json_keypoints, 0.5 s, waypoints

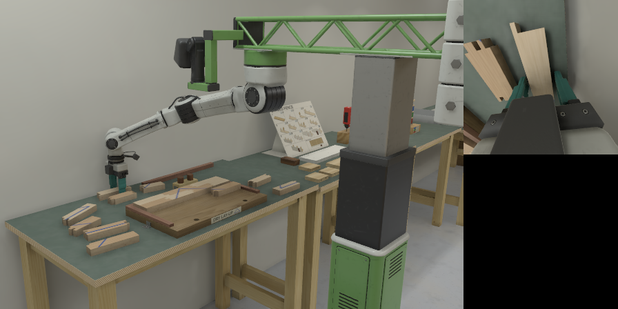R 958 193 18, 0 0 -100, 100 0 0, 56. Base. Camera -673 1183 677, 67 -69 -26, -71 -70 1
{"arm": {"points": [958.4, 192.5, 138.2, 920.3, 192.7, 18.2, 996.0, 192.6, 18.1]}, "base": [0.0, 0.0, 0.000]}

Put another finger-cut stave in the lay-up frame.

{"arm": {"points": [958.6, 192.6, 139.0, 940.7, 192.7, 19.0, 976.4, 192.7, 19.0]}}
